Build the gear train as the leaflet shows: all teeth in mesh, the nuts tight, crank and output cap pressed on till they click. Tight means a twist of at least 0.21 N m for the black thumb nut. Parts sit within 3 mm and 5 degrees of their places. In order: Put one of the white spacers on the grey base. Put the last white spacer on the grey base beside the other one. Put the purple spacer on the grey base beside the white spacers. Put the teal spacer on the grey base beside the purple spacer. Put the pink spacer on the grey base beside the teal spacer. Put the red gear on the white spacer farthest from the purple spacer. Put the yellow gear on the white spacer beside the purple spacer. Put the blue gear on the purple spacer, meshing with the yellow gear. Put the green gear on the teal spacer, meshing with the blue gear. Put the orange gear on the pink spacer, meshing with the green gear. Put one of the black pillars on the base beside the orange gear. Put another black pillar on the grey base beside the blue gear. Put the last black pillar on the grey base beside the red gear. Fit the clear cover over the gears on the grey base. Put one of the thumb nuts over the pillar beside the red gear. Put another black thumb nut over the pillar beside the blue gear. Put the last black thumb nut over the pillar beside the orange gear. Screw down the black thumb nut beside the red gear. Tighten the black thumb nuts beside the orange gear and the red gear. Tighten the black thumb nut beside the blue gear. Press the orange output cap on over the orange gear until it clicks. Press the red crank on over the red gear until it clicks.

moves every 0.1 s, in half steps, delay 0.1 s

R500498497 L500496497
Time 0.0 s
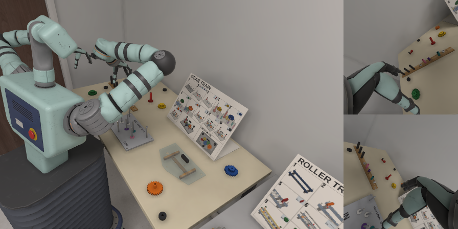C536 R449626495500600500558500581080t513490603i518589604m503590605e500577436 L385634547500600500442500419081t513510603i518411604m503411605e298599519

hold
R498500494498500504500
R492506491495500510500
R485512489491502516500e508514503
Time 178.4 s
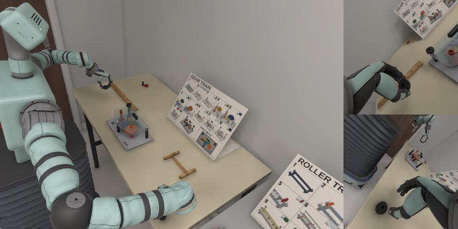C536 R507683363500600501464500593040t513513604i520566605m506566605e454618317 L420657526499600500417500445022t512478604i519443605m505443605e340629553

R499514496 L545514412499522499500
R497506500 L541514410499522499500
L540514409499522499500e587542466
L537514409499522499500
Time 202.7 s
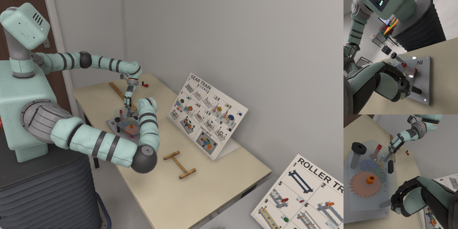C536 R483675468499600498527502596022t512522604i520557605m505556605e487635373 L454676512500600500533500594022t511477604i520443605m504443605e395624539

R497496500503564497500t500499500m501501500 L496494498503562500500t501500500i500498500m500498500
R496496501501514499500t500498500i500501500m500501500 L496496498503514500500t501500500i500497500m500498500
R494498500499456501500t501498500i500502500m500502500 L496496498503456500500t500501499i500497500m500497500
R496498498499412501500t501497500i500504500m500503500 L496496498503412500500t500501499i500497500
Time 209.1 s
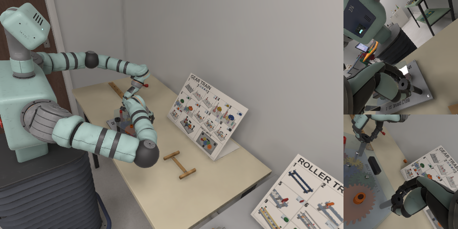C536 R483675468499600500560500580026t510520604i521558606m506558605e488631377 L454676511500600500565500576026t513480604i520441605m505442605e400621536

R496498498497416500500t501497500i500503500m500503500 L496498501501416501500t500500499m500497500
R499498499500394500500 L496498501500396500500i501500500m500499500e427506554
R500496500501390501500 L496498501501390499500i500501500
R500494500501392501500 L496496501500390500500m500501500
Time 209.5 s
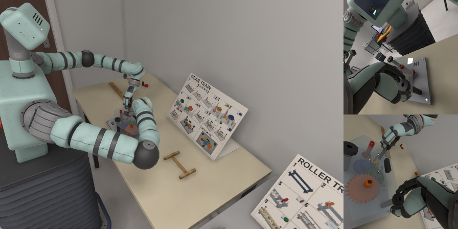C536 R483676468500600498502502600031t511517604i521561606m505561605e489627372 L454676511500600501508499600030t512482604i521439605m505439605e385622546

R500494500501392501500t501500500i499500500m500499500 L497496503499390499500
R499496501501390501500 L499498501500390497500
R499498501500392503500 L497498500500392497500t500501500
R497496500500396503500 L496496498500398497500t500502501
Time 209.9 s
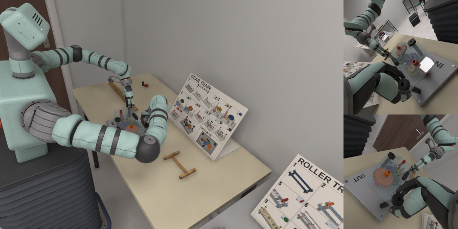C536 R483675468501600499427501569031t512517604i520561606m505561605e489628385 L454676512499600502431498572028t513481604i520440605m505440605e371616553

R497496500500402503500i500499500 L496496498500404497500m501500500
R499496499500400500500t500504501i500494500m500496501 L497496497499402499500t500497501i500499500m501504500e499516499
R497496500499394499500 L500496497500396497500m501500500
R497496500499420499500t500504500i500494500m500495500 L499494499500420494500t500495500
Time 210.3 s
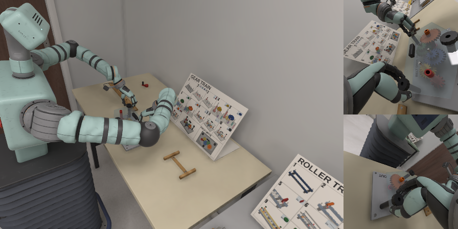C536 R483675468499600500400499508030t512517604i520560606m505560605e488627399 L453676512498600500401498514030t513482604i520439605m505440605e370615553

R499496499499466499500i500499500m500495500 L499494499500464494500t500495500
R499496499499492499500t501514496i499492497m500493497 Lt501487496i499506499m499507498
R500496497500498500500t502526491i498486495m499489494 L500496497503500500500t503475491i498513497m499513496
Rt502524492i498487496m499490495 Lt504467485i498517496m499517494
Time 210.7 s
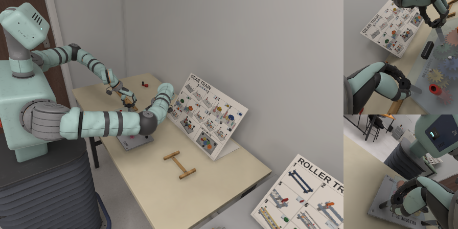C536 R483675468500600500404500473023t513520604i520556605m505556606e486625408 L453675512500600500402500478024t512477604i520440605m505442605e372618552

Rt501521493i498489497 L500496497i498515496m500515494
Rt501521493i498488496 Lt505467485i498516495m500514494
Lt505468485
Rt501520494i498488497m500491497 Lt505469486i498515496m499513495
R499494496 Lt505471487i498514496m500512495
Rt501518494i499489497m501492497 Lt504473489i498513496m500511496
Rt501517495i499490497 Lt504475490i498512496m500510496
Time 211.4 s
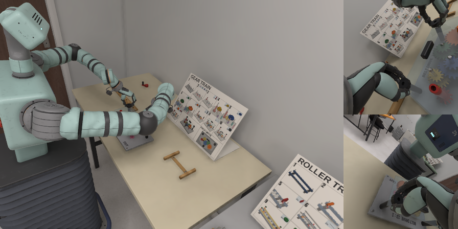C536 R483675468500600500404500472022t512521604i520556606m505556605e486625408 L453675512500600500402500478021t512476604i520442605m505444604e372618552

Rt501516495i499491497m500493497 Lt504476491i499511497m500510497
R499496496500510500500t501515496 Lt502483495i499508498m500507498
R499496496500550500500t501514497i498492498m500494498 Lt501495499i500502500m500502500
R497496497500590500500 Lt500501500i500499500m500500499
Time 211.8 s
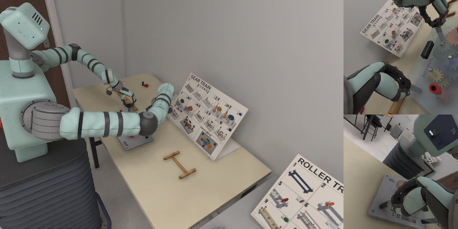C536 R483675468500600499401500490022t511521604i520556605m505556605e487626404 L453675512500600500402500478023t512478605i520442605m505444605e372618552

R499496496501606499500t502517495i498491497m500493497 Li500498500m500499500
R500496497501608499500t503519494i499490497m500492497 Lt500501500i500498500m500498500
R500496497500608500500t504520494m499491497 Lt500501500i500497500m500498500
R500496497503610500500t504522493i498488497m499489496 L499498499500498500500t501498500i500503500m501500500
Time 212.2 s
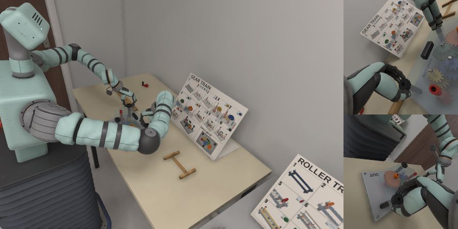C536 R483675468500600498425501566022t511522604i521556605m505557605e489629384 L453675512500600500402500478027t511480605i520439605m505441605e372618552

R500496497503610500500i498488496 L499498499500488500500i500504500
R497496497501608499500 L499498499500480500500t501498500m501500500
R497496497501608499500t504521493e499490472 L499498499500486500500t501497500i499500500
R497498497500608500500t503514496i498491498m500493497 L499498499500506500500t503484496i499506499m499507498
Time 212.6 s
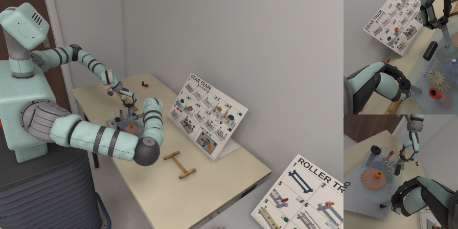C536 R483675468501600498488502599021t511522604i521556605m504556605e489625373 L454675512500600500405500469026t511480605i521442605m506441605e374619552

R497496497501608499500t501504499i499498499m500498499 L497498497501550501500t504472489i498512496m499513495
R499494499503598497500t500499500i500501500m500501500 L497498497501590501500t506465484i498516495m499516494
R497494500503560497500t500498500i500501500m500501500 L497498497499602501500t505467485i498516495
R499496499501516499500t500499500i500502500m500502500 L499496499499600501500i498517495m499516494
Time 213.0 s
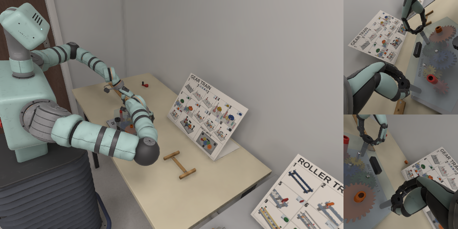C536 R483675468499600500559500581025t511520604i521557605m504558605e489628376 L453676512499600501401499515022t511476604i520442605m505442605e370617553

R499498496499464499500t501499500i500503500m500502500 L500496497500598500500t505470487
R499498496497422500500t501497500i500503500m500503500 L500496497500598497500t505472488i498516495m500515494
R497498497499402501500 L499496496499602499500t504473489i498515496m501512495
R499496499501394501500t500498500i500502500 L496496496499606501500t504475490i498514496m501511496
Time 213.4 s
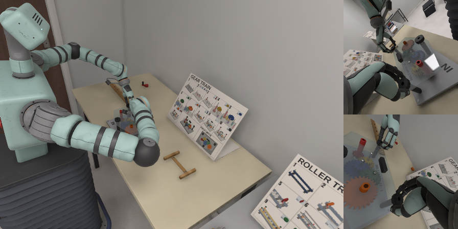C536 R483675468500600498526502596030t512518604i521560605m504560606e489626373 L454676512500600501438499578021t511476604i520442605m505443605e372616552

R501496499501392501500 L496496496499610501500t503477491i498512496m500510496
R500496500501392501500t501500500i499500500m501500500 L496496496500610500500t503479493i499511497m499510497
R497494500503390503500 L495496497501610499500t502490498i499505499m500505499
R494494500503390503500t501501500 L495496497503608500500t501500500i500499500m501500500
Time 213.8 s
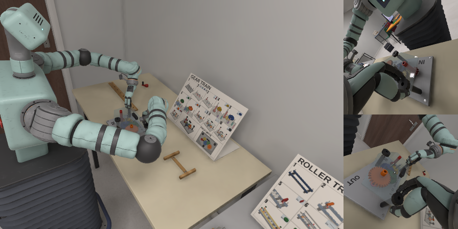C536 R484675468500600499438501579032t512517604i520561605m505561606e490626379 L454676512501600499527501596023t510478604i520442605m505443605e391622542

R494496500501390501500 L496496498504576502500t501500500i500498500m501499500
R496496501500390500500i500498500m500498500 Lt500500499i500497500m500497499
R494494502499390499500t500505500i500495500m500499500 L494498500503474500500t499500499i500497500e490496509
R494496502497392500500i500495500 L494498500501424501500t499501499i500496500m500496500
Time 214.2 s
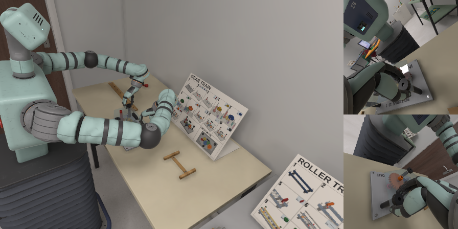C536 R483675468500600501400500507029t513518604i520559605m505560606e488626399 L454676511500600500549500587028t511481604i520439605m505441604e397620539

R496496501497424500500i500494500 L494496502500398500500i500499500m500498500
R497496500499468499500t500501500i500498500m500498500 L496496501501390499500t501500500i500501500m500500501
R496496498499524499500t500515496i499492497m500492497 L497496500501390499500t501501500e419492545
R497498497499576499500t502527490i498486495m499486495 L499496499499390499500t501502500
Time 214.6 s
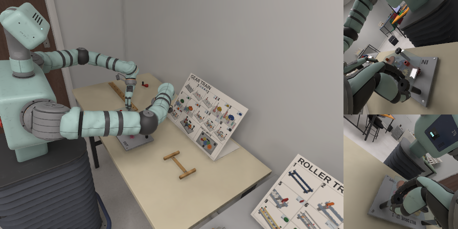C536 R483675468500600499401500483025t513520605i520556606m505558605e487624406 L453676512499600501471498596030t511481604i520439605m505439605e380620549

R499498496501598499500t503534485i498484494m499485493 L499496499500394497500t501502500
R500496497503600500500m499487495 L499496499500398497500
R499496499501576501500t505533485i497483494m500485494 L497496497497424497500
R497496500501536501500t505531486 L497494497497466497500t501500500
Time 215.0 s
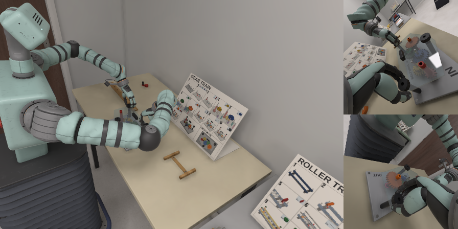C536 R483675468500600499413500549021t511523604i521555605m504557605e489627388 L454676512499600501415499552031t512483604i520439605m505440605e370613553

Rt506529488i497485495m500486495 Lm500499500
Rt505526490i497487496m500488496
Rt504519494i498490497m500492497
R497496500499522499500 L496498498500478500500
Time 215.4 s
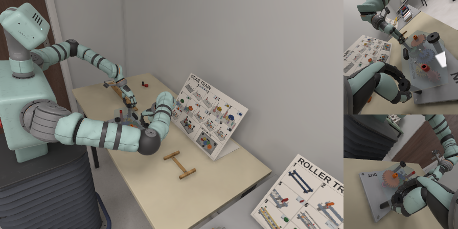C536 R483675468499600500415500553021t512522604i521556605m505557605e489628387 L454676512500600500413500549032t512483604i520439605m505439605e370613553

R499498499499560499500t503521493i498489497m500491497 L495498497501440501500e500506500
R497498497501586499500t502514496i498492498m500495498 L497496497501412501500t500497500i500503500m500504500e504528496
R497498497501600499500t502516496m500494498 L500496497501398499500t500496500i500504500m500505499
R499498499500606500500t503519494i498490497m500492497 L500496500502406496500i500499500m500501499
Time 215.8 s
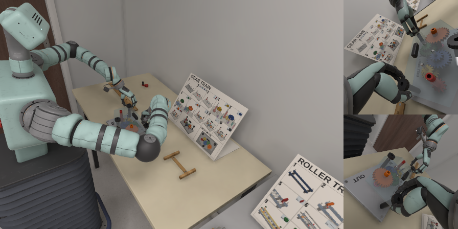C536 R483675468500600499461501592022t512522604i521556605m505557605e489625375 L453676511498600500400498491029t512481604i520440605m506440606e371616552

R499498499500606500500t504523492i497488496m500490496 L501496501502446496500t500497501m500499500
R497498497499608499500t502516496i498491498m500493498 L500496500501498499500t500497501i500498500m500499500
R497498500500608497500t500503500i500498500m500498500 L497498500501554501500t500499500i500502500m500501500
R499496501503596497500t500499500i501500500m500501500 L496500498501592501500t502486496i499509499m499508498
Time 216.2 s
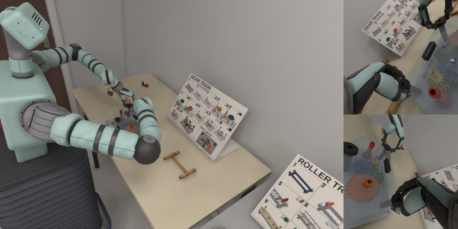C536 R483675468499600499541501591023t512522604i521557606m505558605e490624374 L453676511499600500401499487028t513479605i520439605m506439605e372617552

R500496500503554497500t500498500i500502500 L497498500500600500500t503474490i498515496m499514495
R499498499500512497500t501498500i500502500m500502500 L499496501499596499500t503469486i498517494m499516493
R499498496497464500500t501498500i500503500m500503500 L500496500499596499500
R499500496497422500500i500503500m500503500 L501494499500598500500t502470486i498518494m500516493
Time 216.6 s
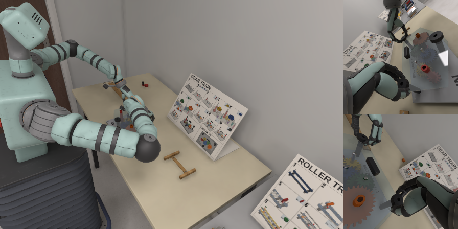C536 R483675468500600500557500582027t512519605i521558606m505560605e490625377 L453676512499600501413499550021t514476604i520441605m504442605e369613553

R499498496500402500500 L500494497497602500500
R500496497500394500500t500498500m500499500 L500494497497608500500
R503496500501392501500t500499500m500499500e503502519 L499494496499610499500t501471487i497517495m501516494
R501494501501392501500i499500500 L499494496500610500500t501474489i498515496m500514495
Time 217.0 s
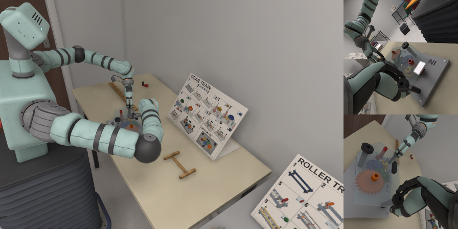C536 R483675468501600498486502599031t512518605i521561606m505561605e490621373 L454676512500600501475499597021t514476604i521442605m504442604e378620550

R497494500501390501500 L499494496499610501500t501487496i499507498m500507498
R496494498501390501500t501500500 L496494496500608500500t501500500i501500500m499500500
R496496498500390503500 L496494496500576500500t501500500i500498500m500499500
R496496501500390503500t501502500i500498500m500499500 L497494497501530501500t500500499i500497500m500498500
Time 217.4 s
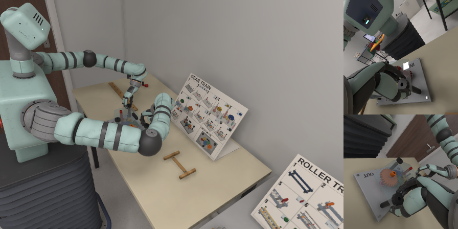C536 R484675467500600500412500547031t513517605i520561606m505561605e490625389 L454676512500600500555500583025t514479605i521442605m504442605e398621538

R494494502500390500500t500506500i500494500m500500501 L496496498501474501500t499500500i500497500m500497500
R496494501499390499500m500501500 L496496498500424500500e452502537
R497494500499422499500t500505500i500494500m500501500 L494496500501398499500t500500499i500501500m500499500
R497496500499468499500t500508498i499495499m500495499 L496496501501392499500m500501500
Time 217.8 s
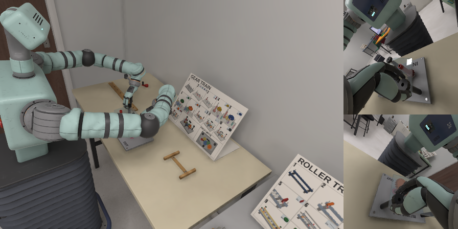C536 R483675468500600500402500480026t513521605i520558606m505561605e487624404 L454676512500600501522499597029t513481605i521439605m504439605e393621541

Rt501521493i498489496m500489496 L499496499499392499500
R499496499500498500500t502532486i498483494m499484494 L500496497499392499500e428480537
L499498499500392497500
Rt502531486i498483494m499486495 L497498500500398497500t500500501
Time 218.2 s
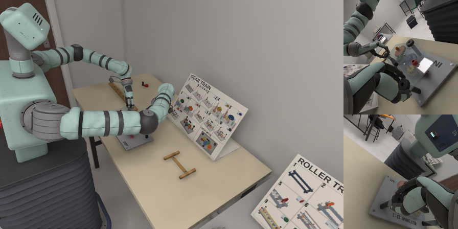C536 R483675468500600500404500473021t514523604i521556605m505557604e486623408 L454676512499600502435498576028t514480603i521441605m504440605e373616552

Rt502530487 L496496498497404497500
Rt501528488i496484494m500487495 L495496497497408497500e489496502
Rt501526490i497485495m501488496 L496496496499408499500t499499500i499499500m501502500e499530499
Rt500524491i497487496m501489496 L499496499501400499500t499496500m501504500
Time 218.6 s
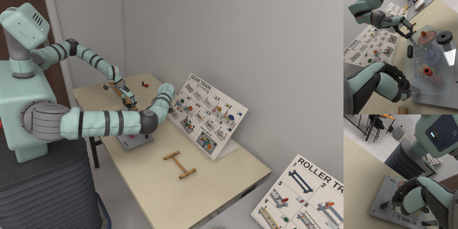C536 R483675468500600500404500472021t514523604i521556605m504557605e486623408 L453676511499600500401499513028t514480604i521440605m504440605e370614553

Rt500522492i498488496m501490497 L500498500502404496500m501500500
Rt500520493m500491497 L500496500502442496500t499499500
Rt499519494i498489497m499492498 L499496499t502487497i499506499m500505498
Rt499518494 Lt503475491i499512497m500512495
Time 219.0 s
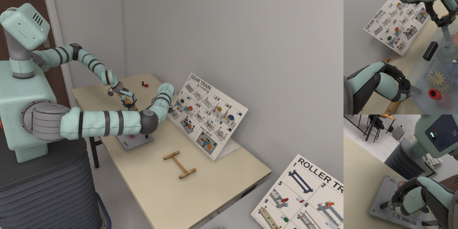C536 R483675468500600500404500472022t514522604i521556605m506558605e486623408 L454676512501600500405501468028t511480605i520440605m505440605e374617552

Lt505467485i498516495m499516493
R497496500500510500500 L499498499501510501500
R497496500500550500500t499520494m500492497 L499498499501550501500t505468486i498515496m500515495
R497496500500590500500t500521493m500491497 L499498499500590503500
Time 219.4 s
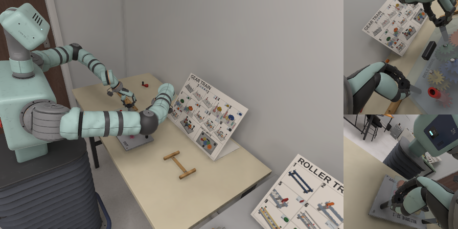C536 R483675468500600499402500481022t513522604i521556606m505558605e486623407 L453676511500600500403500477022t512477604i519442604m504443604e374617552

R497496500501600499500t500518494i498490497m500493497 L497498500499600501500
R499498499501596499500t500517495 L499498499500596500500t504470487
R499498499503596500500t500519494m500492497e505498421 L499498499500596500500t504472488i498514496m499515494
R500496500503598500500t501522493i498488497m500491497 L500498500499598501500t504473489i498513496m499514494
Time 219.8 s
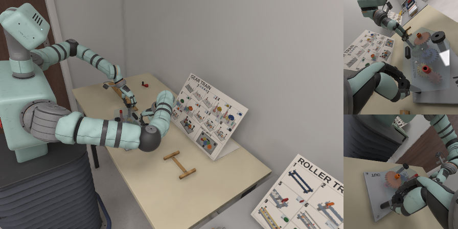C536 R483675468500600499421501561022t513522604i520556605m505558605e490625385 L453676512499600501418499557022t511477604i520443605m505442605e370613553

R500496500500600500500t501523492i498488496m500490497 L499498499500602500500t504475490i498512496
R501498499500604500500 L497498497499606499500t503476491m500512496
R501498499501606499500t502523492 L497498497499606501500i499511497
R500498497501604499500 L497498497501606501500
